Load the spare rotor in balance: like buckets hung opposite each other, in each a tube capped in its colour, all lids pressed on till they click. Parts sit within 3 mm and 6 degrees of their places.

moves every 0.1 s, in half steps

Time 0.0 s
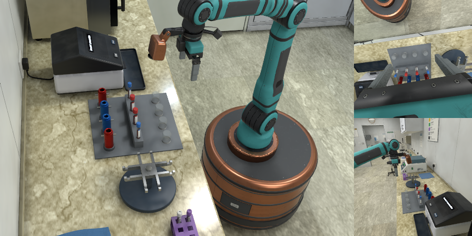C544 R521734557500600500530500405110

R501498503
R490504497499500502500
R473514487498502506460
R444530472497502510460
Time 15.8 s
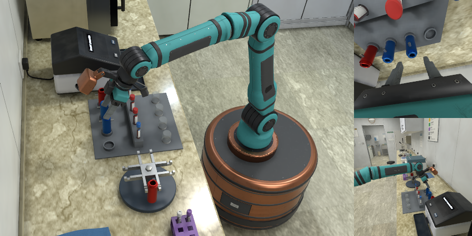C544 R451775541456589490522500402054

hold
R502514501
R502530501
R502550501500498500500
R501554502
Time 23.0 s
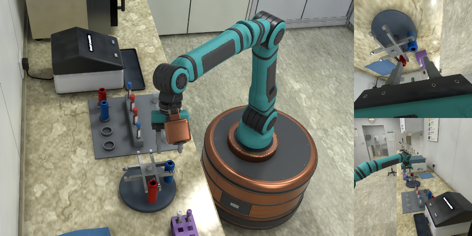C544 R507757484503589455600500507054

R441410572498550500500
R428442585498550500500
R424470596500552502500
R423492598500552502500
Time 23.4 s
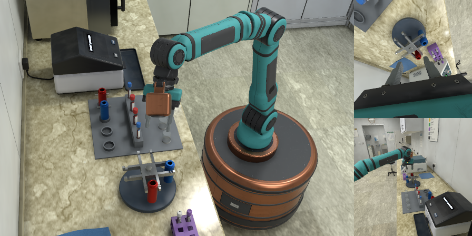C544 R496745497491589455598499478054

R424510598500550502500
R423522595500550502500
R426530594501550502500
R426536592501552502500
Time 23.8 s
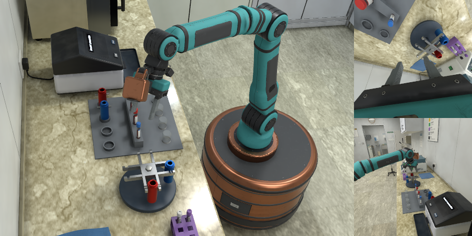C544 R483748512478589460587499451054

R429540593501552502500
R428542593501550502500
R429544595501550502500
R428546597501550502500
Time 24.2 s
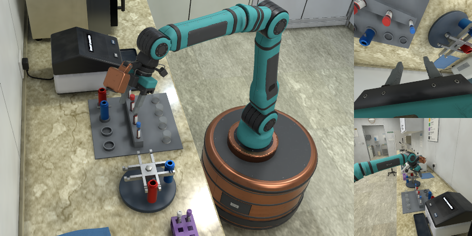C544 R471755527467589468569499428054

R427548598501552501500
R424548599500552503500
R422550604500550503500
R421552604500548503500
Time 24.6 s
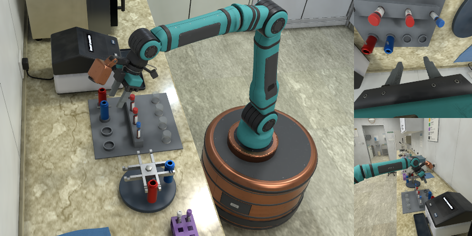C544 R458763543459589479545499411054

R428556599502544501500
R443556581502538501500
R463550554502526501500
R483538528
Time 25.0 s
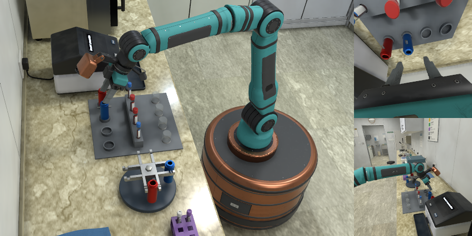C544 R448772557455589488524499403054

R494522511
hold
R501502503
hold
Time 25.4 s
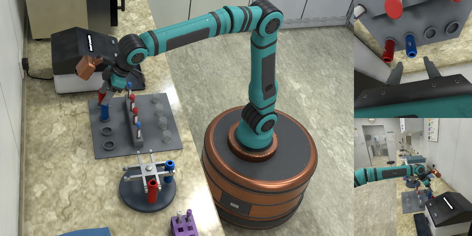C544 R447775558455589490522500402054

hold
R502514501
R502530501
R502550501
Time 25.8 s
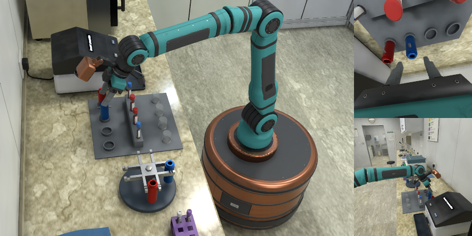C544 R447776558455589490522500402054

R501556503
R503546503
R501530503
hold
